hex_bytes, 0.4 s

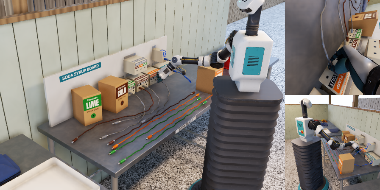R 142 993 2272, -39 74 54, -62 22 -75, 3, tips 15 34 124, 17 59 126, 7 45 63, -10 43 56, -22 42 51. Base. Camera 1053, 0 44 90, 100 -1 0

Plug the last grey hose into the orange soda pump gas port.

7E280481A7F68117DEFFF800800800800800800800800800800800800800800800800800800
